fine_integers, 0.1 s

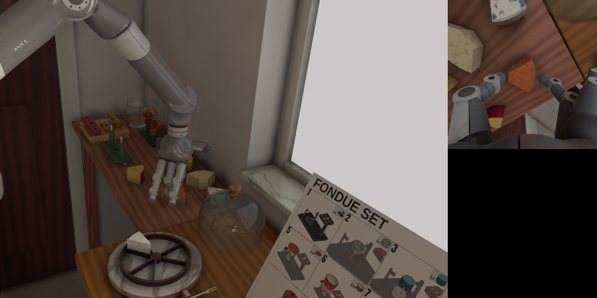R 632 -113 946, -3 -2 -100, -86 -51 4, 68, tips 0 -47 176, 30 125 157, 0 44 178, -30 125 157. Camera -80 -904 1591, 69 58 -43, 68 -73 8
63212,-11279,94559,27030,-15338,-285,6764,0,-4693,17597,3034,12452,15717,0,4400,17821,-3034,12451,15717

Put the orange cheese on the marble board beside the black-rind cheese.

63221,-11280,93747,27035,-15341,-251,5846,0,-4193,17597,3034,12387,15754,0,3901,17821,-3034,12388,15754
